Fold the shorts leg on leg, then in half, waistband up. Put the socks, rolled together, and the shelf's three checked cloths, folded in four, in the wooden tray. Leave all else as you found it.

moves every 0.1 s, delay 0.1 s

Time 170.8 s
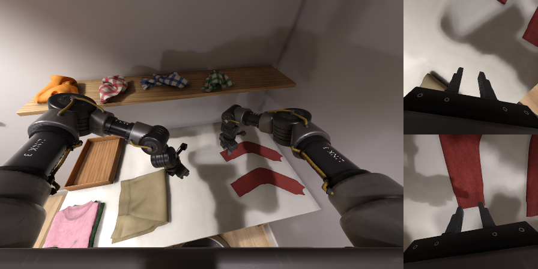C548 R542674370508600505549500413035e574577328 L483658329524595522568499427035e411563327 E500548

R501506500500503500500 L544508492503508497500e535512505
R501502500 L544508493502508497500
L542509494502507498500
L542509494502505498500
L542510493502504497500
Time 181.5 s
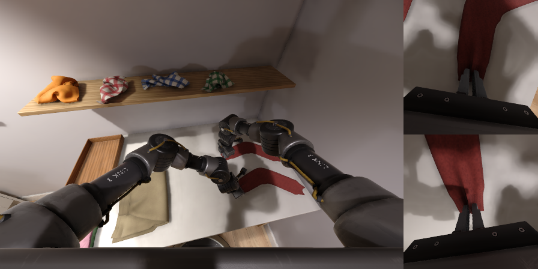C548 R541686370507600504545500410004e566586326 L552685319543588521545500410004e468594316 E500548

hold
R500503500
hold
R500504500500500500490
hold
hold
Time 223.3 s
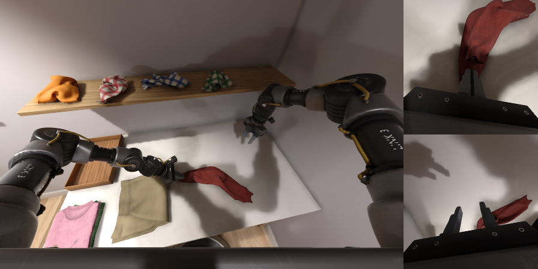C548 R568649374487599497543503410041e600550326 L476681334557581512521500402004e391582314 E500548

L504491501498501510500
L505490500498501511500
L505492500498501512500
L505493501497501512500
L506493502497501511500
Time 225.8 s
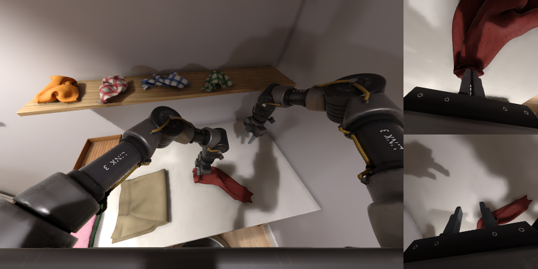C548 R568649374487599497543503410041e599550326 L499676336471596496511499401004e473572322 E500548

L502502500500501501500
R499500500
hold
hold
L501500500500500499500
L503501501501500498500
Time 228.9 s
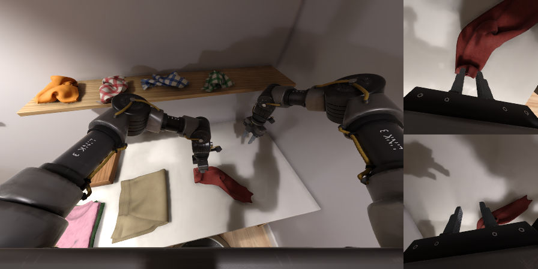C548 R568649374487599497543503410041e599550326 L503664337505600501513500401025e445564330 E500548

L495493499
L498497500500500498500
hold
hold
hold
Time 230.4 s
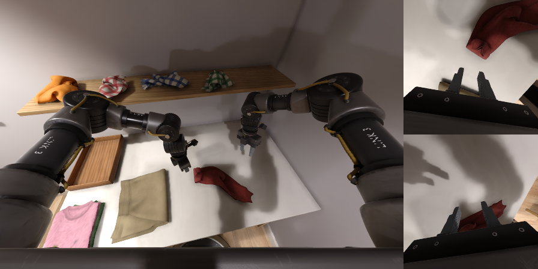C548 R563655353513597481562477425047e587551329 L479658335510599506549500413032e415562328 E500548

R494506473494491491500 L471494498500487500500e474492494
R495506473494491492504 L471494498500486500504
R496506474493491492500 L472495497500486500500
R495506474493491491500 L472495497501487500500
R494506473494490491500 L471495498501487500500
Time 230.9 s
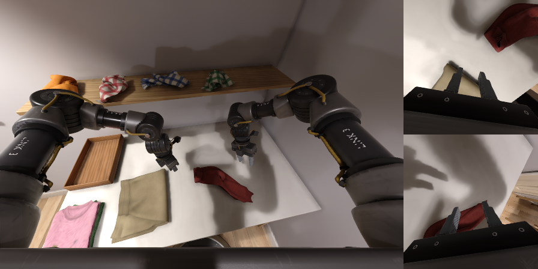C548 R560657339532591473569458440051e574555331 L463654334508599509569501428036e401559324 E500548

R494506473494490491503e470507500 L471495498500487499503
R494505474494491492500e466505501 L472495498500486499500
R495505475494491492500e465504499 L473495498500487500500
R496505481495493493500 L478496498500490500500
R497503487496495495500 L485497498500493500500
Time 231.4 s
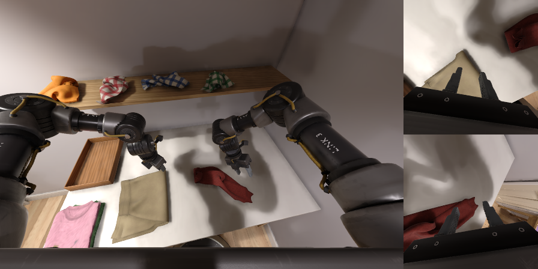C548 R558661326549582471570443457054e561558331 L450652333507599511584500445039e390558319 E500548

R499501493 L493499499500496500500
hold
hold
hold
hold
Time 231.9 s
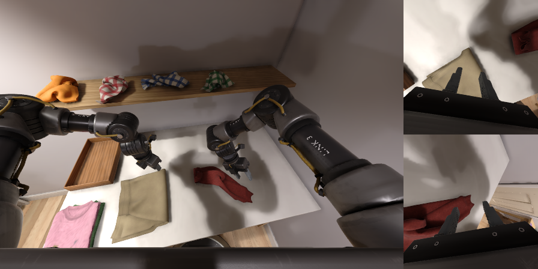C548 R557662322554579470569439462054e556560330 L445652333507599512587500451039e386557317 E500548

L499500500 B500500506
B500500518
B500500532
R498500500 B500500545
L498500499 B500500555
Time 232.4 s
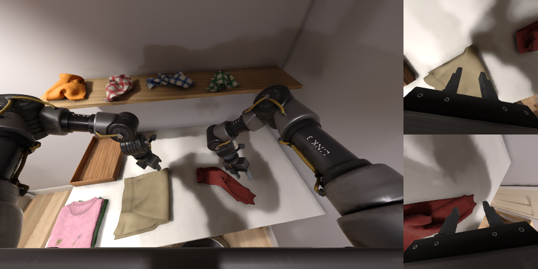C548 R557662322553579470569439462054e553560331 L445652333506599512587500451039e384557314 E500548

B500500563
L499499499 B500500569
R500499500 B500500574
B500500577
L499500499 B500500576
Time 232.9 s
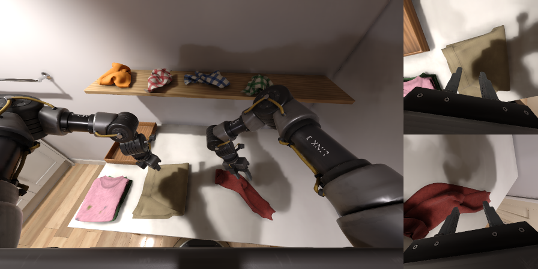C548 R556662323554579470569439462054e552560332 L445651332506599512587500451039e383557313 E500548

R499500499 B500500571
B500500568
B500500559
L502500500 B500500549
R502500500 B500500538
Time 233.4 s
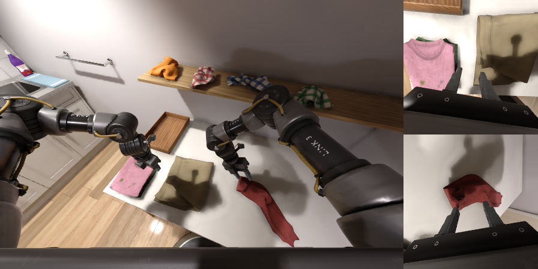C548 R557662323554579470569439462054e556560330 L445652332507599512587500451039e386557316 E500548

B500500526
L502499501 B500500513
R502500499
hold
hold
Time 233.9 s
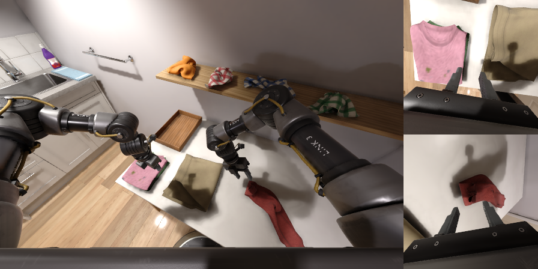C548 R557661322554579470569439462054e557560330 L445651333507599512587500451039e387557317 E500548

hold
R499500500
hold
hold
hold
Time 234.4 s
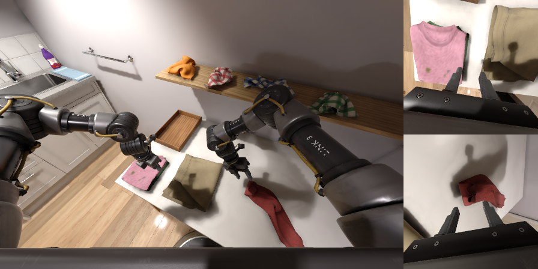C548 R557662322554579470569439462054e557560330 L445651333507599512587500451039e387557317 E500548

E488501
E462504
E428507
E399510
E386512
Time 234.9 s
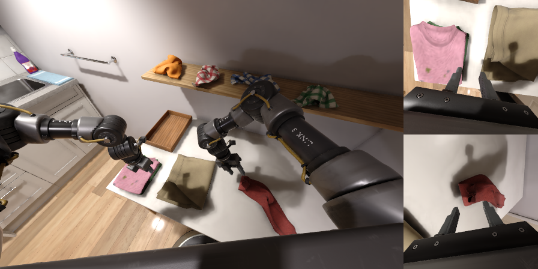C549 R539661331558579481575439475054e537559339 L428651321504599513595500468039e373556294 E489549

E392511
E418509
E452505
hold
hold
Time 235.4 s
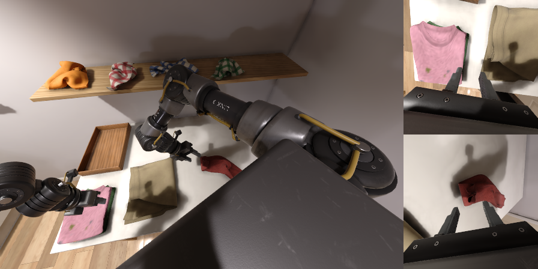C552 R491660338561579509578439511054e486558344 L396650279498599513599500514039e359556230 E463552

hold
hold
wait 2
R503502501500500499500
R507505501500500497500
R510509502501500496500
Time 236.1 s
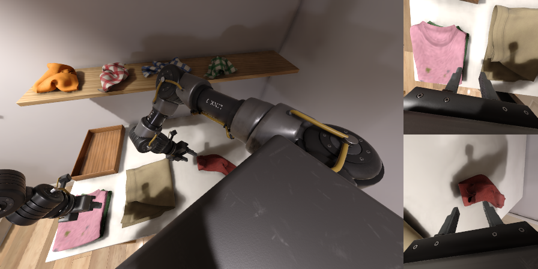C552 R490661338561578510577438512054e484560343 L395650277498599513599500515039e359556228 E462552

R511511502501500496503
R511511502501500495500
R512512502501500494500
R510512502501500495500
R509513502501500495500
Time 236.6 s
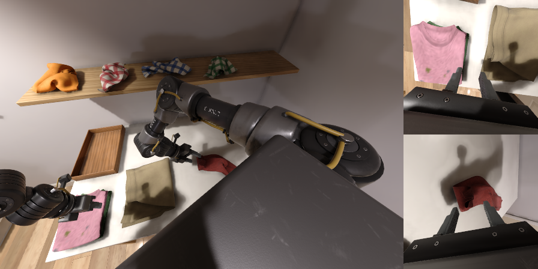C552 R496667339569572511571431511057e483568340 L395650277498599513599500515039e359556228 E462552

R507513502501500495500
R506514501501500496500
R505515500
R505515501
R503512501
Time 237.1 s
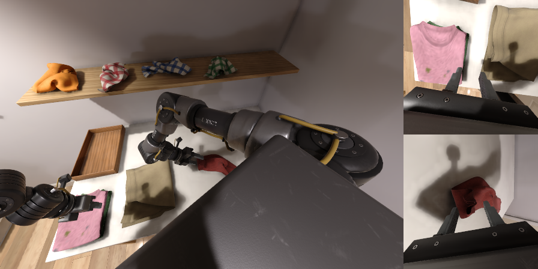C552 R499674339573567511566426510057e481576336 L395650277498599513599500515039e359556228 E462552

R502508500
R500504500
R500501500
hold
hold
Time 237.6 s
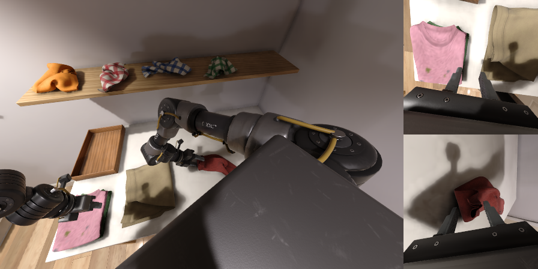C552 R500678340573567511567426510057e482579335 L395650277498599513599500515039e359556228 E462552

R501501501500499499497
R502502501500499499497
R502503500500500499497
R502503500500500500497
R503503500500500500497
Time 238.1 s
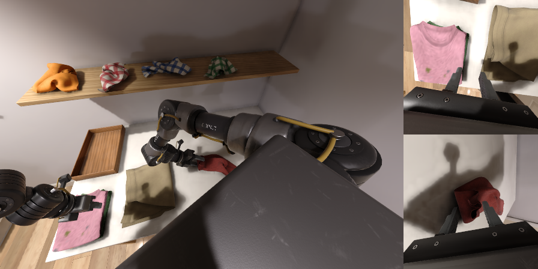C552 R501678340574566512566425511051e482580335 L395650277498599513599500515039e359556228 E462552

R504503500500500500497
R504504501500500500497
R504504501500500500497
R505505501500500499497
R506505501500500499497
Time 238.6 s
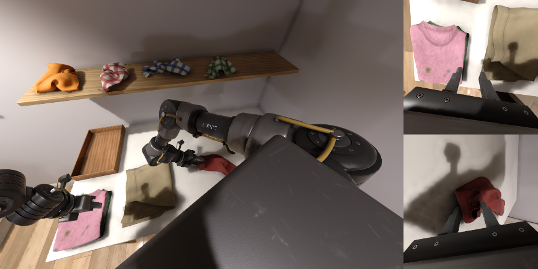C552 R502679340573567512566426511043e482581335 L395650277498599514599500515039e359556228 E462552

R507506502500500499497
R507506502500500499497
R508507502500500499497
R509507502500500499497
R510508502500500499497
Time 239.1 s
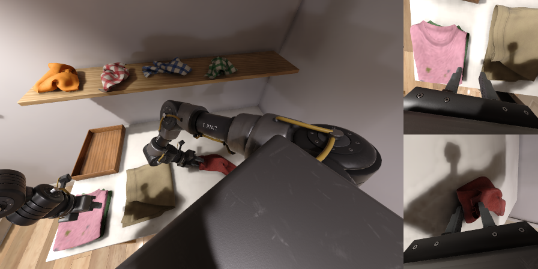C552 R502680341573567512567426511034e483582336 L395650277498599514599500515039e359556229 E462552

R511508502500500499497
R511507502500500498497
R511507502500500498497
R510506503500500498497
R510506502500500498497
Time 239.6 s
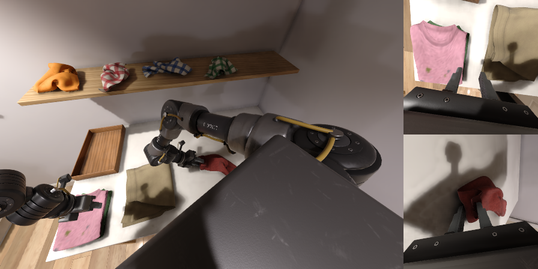C552 R503681341572568512567427511026e484582337 L395650277498599514599500515039e359556229 E462552

R509505502500500498497
R508505502500500498497
R506504502500500498497
R505504502500500499497
R505503501500500499497
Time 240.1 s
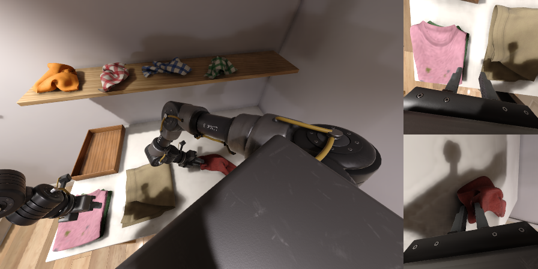C552 R503682341573567512566426511018e484583336 L395650277498599514599500515039e359556229 E462552

R504503501500500499497
R503502501500500499497
R502502501500500500497
R502501501500500500497
R501501500500500500497
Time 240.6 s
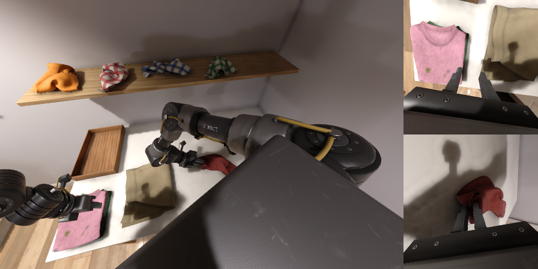C552 R504682341574567512566425511013e484584336 L395650277498599513599500515039e359556228 E462552

hold
R500500500500500500497
hold
R500500500500500500497
R501500501
R503500501500501500497
R503500501500501500497
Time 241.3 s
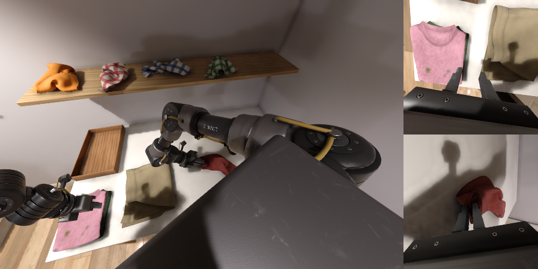C552 R505682341574566512565425511010e484584335 L395650277498599513599500515039e359556228 E462552

R501500500500500500497
R501501500
R501502500
hold
R501501500
hold
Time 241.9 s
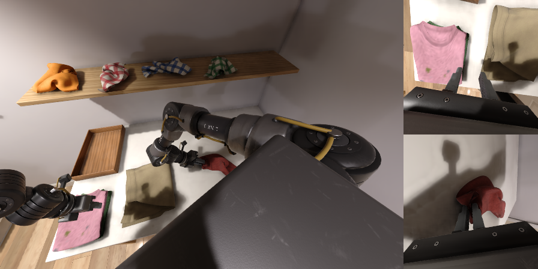C552 R505682341574566512565425511009e484584336 L395650277498599513599500515039e359556228 E462552

hold
R501499501500500504500
R502496501499500508500
R503493500498501511500
R503492500498501514500
R502491500498500515500
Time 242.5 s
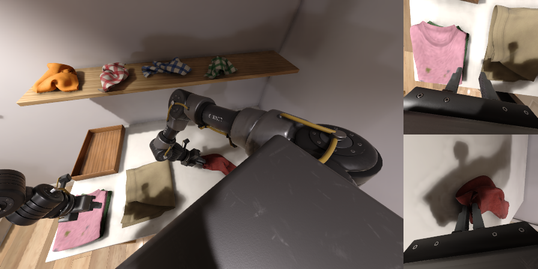C552 R506680341565575511574434512009e489578344 L395650277498599513599500515039e359556228 E462552

R502492500497500515497
R503493500497501514500e537485528
R504494500497501515500e543492527
R505494500498501515500e544493524
R505494500498501515500e546495521
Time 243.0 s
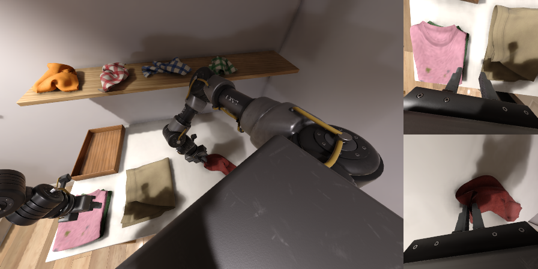C552 R508676341542591507590457513009e508568359 L395650277498599513599500515039e359556228 E462552

R505495500497501515500e549499518
R506495500497501515500e555502516
R506496501498501515500e557506512
R507496501498501515497
R507498501498501515500
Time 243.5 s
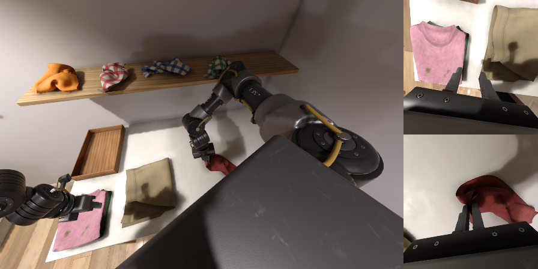C552 R511673341513599502598487513008e541568369 L395650277498599513599500515039e359556228 E462552

R506498500498501515500
R505499500498502515500
R506500501498502515500
R507501501498501515500
R507501501498501515500
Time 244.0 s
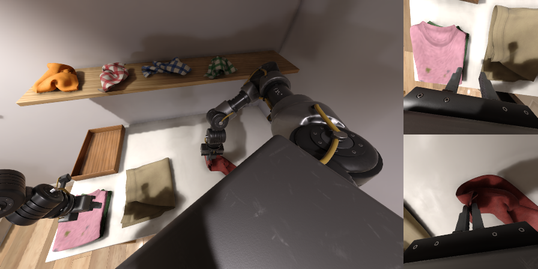C552 R514673342486599499598514511008e569569368 L395650277498599513599500515039e359556228 E462552

R508501500498502516500
R508501500499502516500
R507501501499502515500
R506501501498501515500
R506502501498501516500
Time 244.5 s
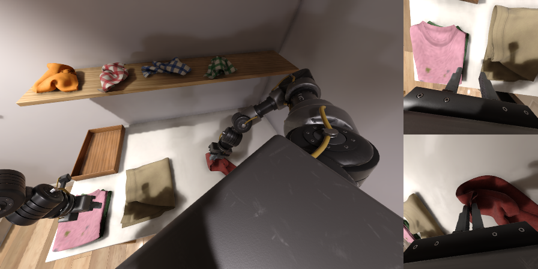C552 R518674342459591497591541507007e594571358 L395650277498599513599500515039e358556228 E462552

R507502500499502516500
R507503501499502516500
R506504500499501516500
R505505500499501516500
R505506500499502515500
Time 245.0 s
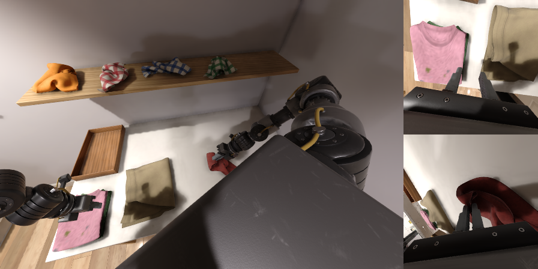C552 R521676343435576497576565504007e605573351 L395650277498599513599500515039e358556228 E462552

R504505500500502512500
R502504499500501508500
R501502499500500504500
hold
hold
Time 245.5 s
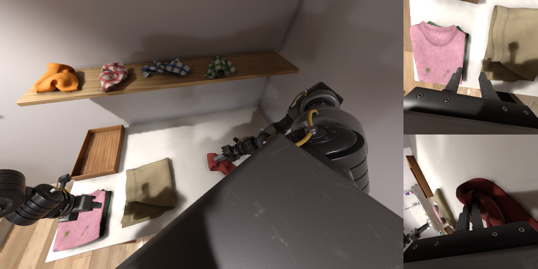C552 R523677342426567498567574503007e606576349 L395650277498599513599500515039e359556228 E462552

hold
R501501500499500501511
R502502500
hold
R501500500500500499516
R504497500500500498500
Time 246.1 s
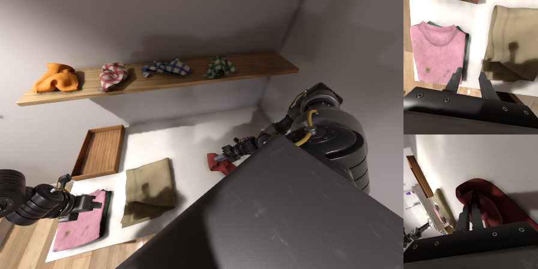C552 R523678342426567497567574502018e606577349 L395650277498599513599500515039e359556228 E462552

R507493501500500497513
R508491501500500494500
R507489500500500491504
R503489500500500488500
R500489499501500486504
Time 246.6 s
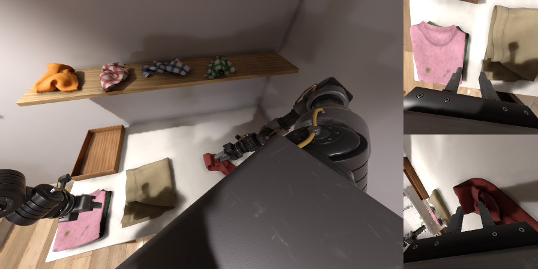C552 R526674343433574497574567502035e609571348 L395650277498599513599500515039e358556228 E462552

R497490499501500485500
R496490499500500484504e487492512
R494490499500500484500e479493517
R493491500500500484504e475496519
R493492499500499484500e468498521
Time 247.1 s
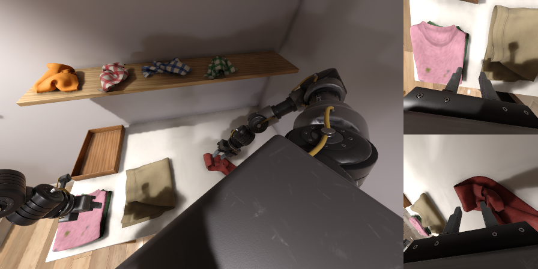C552 R524668343459591498591541502047e603566354 L395650277498599513599500515039e359556228 E462552

R493493499500499484503e461498523
R494496500500500484500e455497524
R494499499500500484500e449498523
R495500499501500484500e445497521
R495501500501500484500e443496518
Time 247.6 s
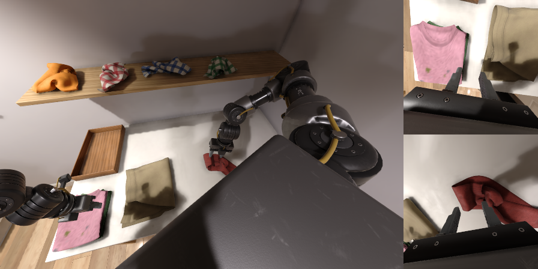C552 R521665342486599499599514503050e579565366 L395650277498599513599500515039e359555228 E462552

R495501500500500484500
R495501499500500484503
R495501499500500484500
R494501499501500484504
R495501499501500484500
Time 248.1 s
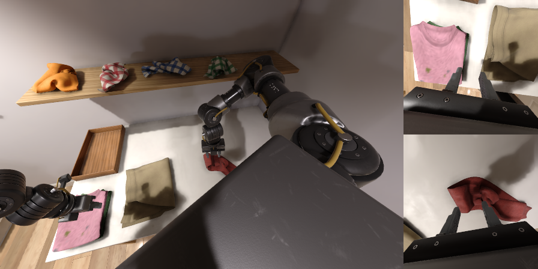C552 R519666343515599500599485503054e550564370 L395650277498599513599500515039e359556228 E462552

R495501499500500484500
R494501499500500484500e446497493
R494502500501499484500e445496490
R494502500501499484500e449500487
R494502499500500484504e452504484
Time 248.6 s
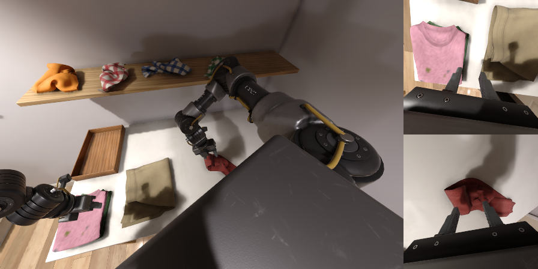C552 R516666342543590501590457503054e523564366 L395650277498599513599500515039e359556228 E462552

R493503500500500485500e452502481
R494503500501500485500e453504478
R495503500501500488500e463505480
R496502500500500492500e474505485
R498501500500500496500
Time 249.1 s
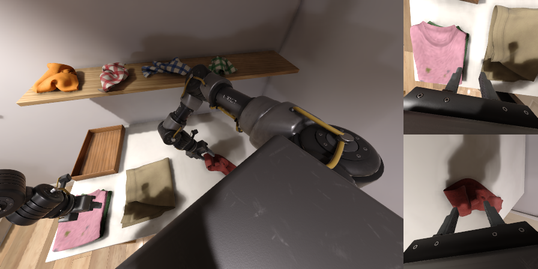C552 R513668342563577501577437503058e502566357 L395650277498599513599500515039e359556228 E462552

hold
hold
R499501500500498499500
R497502499501497497500
R496503499501496495500
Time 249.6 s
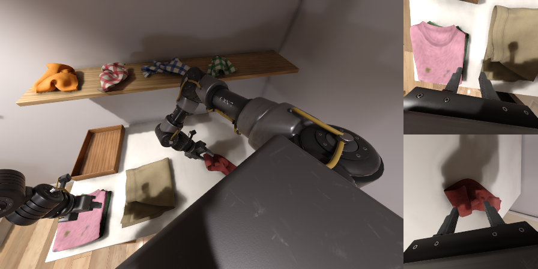C552 R512668342566575503575434504058e499567354 L395650277498599513599500515039e358555228 E462552

R496504499501495493500
R497506499501495493500
R498507500501495493500e480511480
R500508501501495494500e480511480
R500508501501496495500e487513484
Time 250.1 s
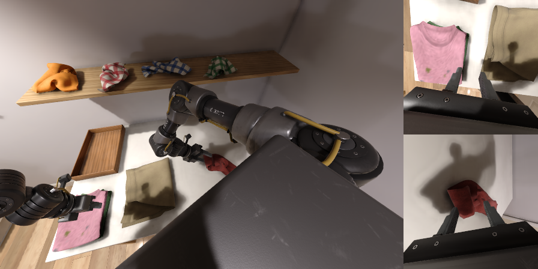C552 R510671342573567510567426509058e491572347 L395650277498599513599500515039e359556228 E462552

R501510501501497497500
R503511500
R503510501500500500500
R503507501500500500494
R503505500
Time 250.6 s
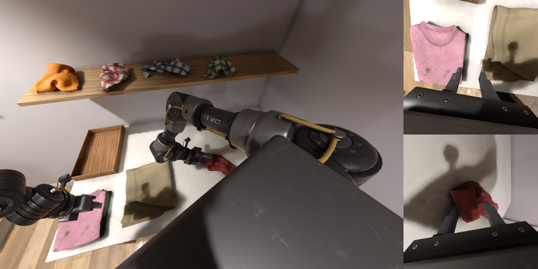C552 R511677342576564512563423510054e487579341 L395650277498599513599500515039e359556228 E462552

R502503500500500500494
R502502500
R503503500500500500494
R503503501
R503503501500500501494
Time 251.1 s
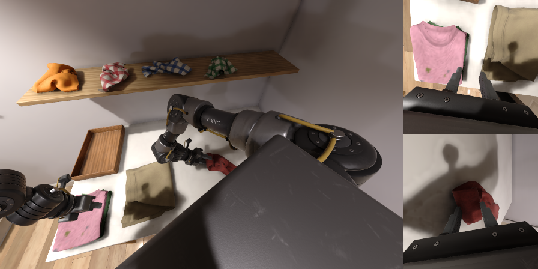C552 R513678343576564513563423510042e488580341 L395650277498599513599500515039e359556228 E462552

R503502500
R503502500500500500494
R503503500
R503503500500500500494
R503502501
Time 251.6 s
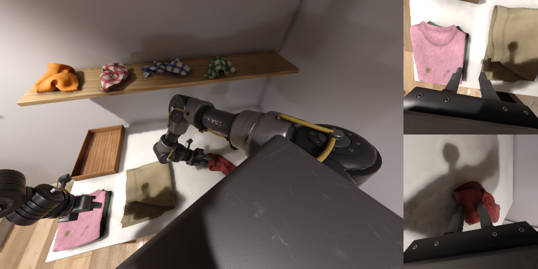C552 R514680343575564513564423510024e489581342 L395650277498599513599500515039e359556228 E462552

R503502501500500500494
R503503501
R503503501500500500494
R503502500
R503502500500500500496
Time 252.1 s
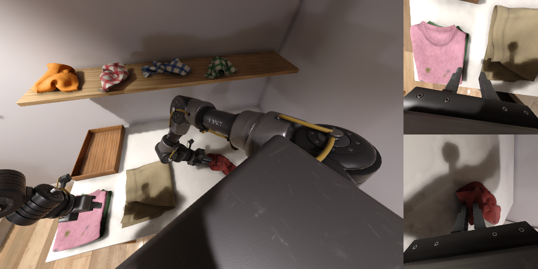C552 R516681343575564513564424510012e490582342 L395650277498599513599500515039e359556228 E462552

R502502500
R501501500500500500497
hold
hold
hold
R500497500500501503500
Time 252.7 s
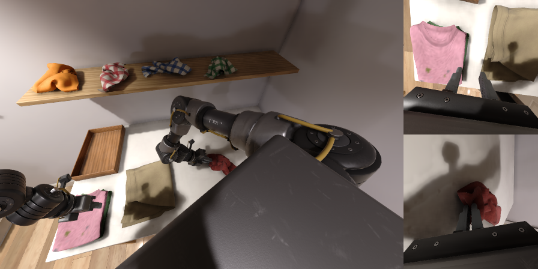C552 R516681343575564513564423510006e490583342 L395650277498599513599500515039e359556228 E462552

R500494500499501507500
R500491500498501511500
R500490500497502513500
R500490500497503515500
R500491499498502515500
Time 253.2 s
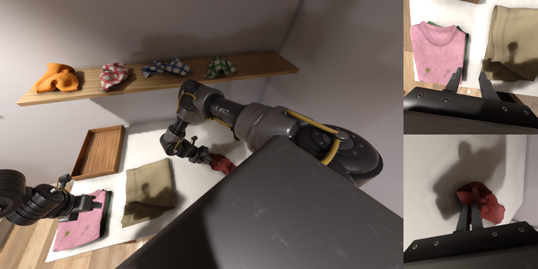C552 R516678343563577509576436511006e498574352 L395650277498599513599500515039e359556228 E462552

R500491499498502515500e538483525
R501492500498503515500e545490524
R503493500498503514500e546492521
R504494500499503514500e547494518
R504494499499503515500e550497515
